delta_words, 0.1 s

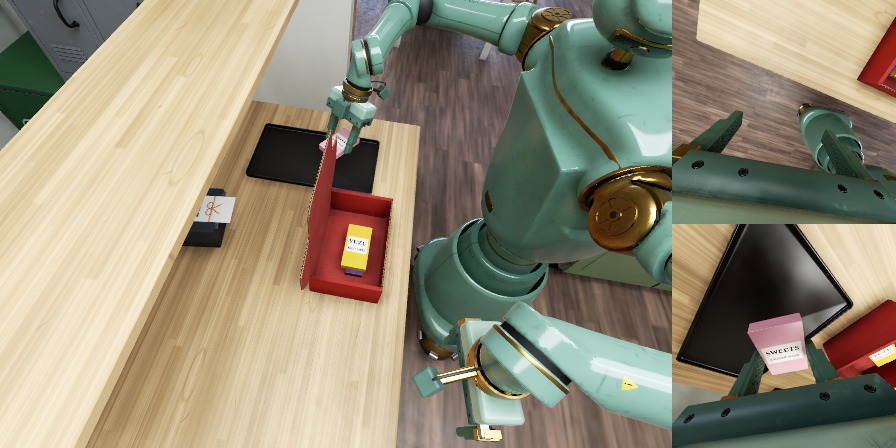R 31 634 643, -25 94 -24, 69 0 -72, 55. L 198 539 71, 0 100 0, 3 0 100, 110. Base. Camera 731, 3 85 53, 100 -4 0

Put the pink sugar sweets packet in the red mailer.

R right 42 up 9 near 35 tipnear 1 ccw 10 tipleft 1 close 10 L right 0 tipaway 0 B500500500
